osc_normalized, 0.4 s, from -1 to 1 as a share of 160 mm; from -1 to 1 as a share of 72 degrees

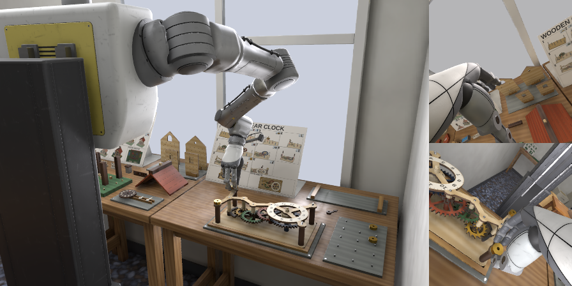R 540 -209 96, 0 -1 -100, -99 10 0, 25, tips 15 31 133, 26 68 134, 5 76 137, -11 44 62. L 649 203 369, 0 0 -100, -100 0 0, 104, tips 9 10 133, 25 -112 135, 6 -113 135, -11 -113 131. Base. Camera -565 -525 607, 90 32 -29, 33 -94 -2

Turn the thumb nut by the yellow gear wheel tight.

[-0.004, -0.006, -0.001, -0.001, 0.003, -0.652, 0.45, -0.008, -0.018, 0.006, 0.003, 0.050, 0.017, 0.006, -0.015, -0.013, 0.000, -0.005, 0.055, 0.002, -0.002, -0.001, 0.000, 0.000, 0.000, -1.00, 0.000, 0.000, 0.000, 0.000, 0.000, 0.000, 0.000, 0.000, 0.000, 0.000, 0.000, 0.000, 0.000, 0.000, 0.000]
